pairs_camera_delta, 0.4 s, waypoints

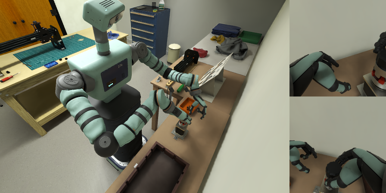R 208 109 708, 45 34 83, 64 52 -56, 47, tips 14 8 105, 17 68 105, 4 67 105. L 297 107 773, -30 93 23, -83 -37 41, 34, tips 13 -7 105, 13 -71 105, 5 -37 62. Base. Camera 1577, -1 -72 -69

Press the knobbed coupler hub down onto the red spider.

R: position x=+0 y=-4 z=-4 grip=+6 thumb thumb_x=-1 thumb_y=-3 thumb_z=-1 index index_x=+0 index_y=+5 index_z=+0 middle middle_x=+0 middle_y=+5 middle_z=+0 | L: position x=-1 y=+0 z=+1 grip=+1 thumb thumb_x=+0 thumb_y=+0 thumb_z=+0 index index_x=+0 index_y=-1 index_z=+0 middle middle_x=+0 middle_y=+0 middle_z=+0 | base forward=+0 left=+0 turn_left=+0.0
